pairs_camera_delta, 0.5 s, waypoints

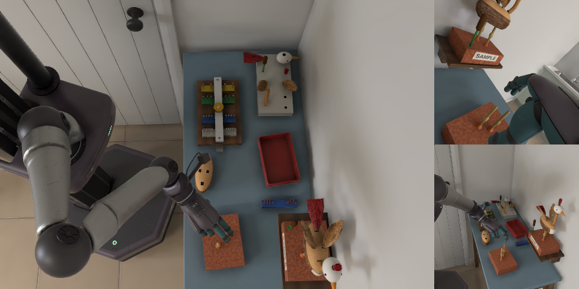R 1 223 1183, 28 48 83, 60 58 -54, 83, tips 15 -3 125, 24 95 126, 6 97 125, -10 40 66, -21 39 60. Base. Camera 2178, 0 -31 -95

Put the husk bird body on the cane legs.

position x=-23 y=-74 z=+74 rotation rx=+7.3 ry=-14.6 rz=-19.4 grip=-18 thumb thumb_x=+0 thumb_y=+8 thumb_z=+0 index index_x=+0 index_y=-6 index_z=+0 middle middle_x=+0 middle_y=-7 middle_z=+0 ring ring_x=+1 ring_y=+0 ring_z=+0 little little_x=+1 little_y=+0 little_z=+0
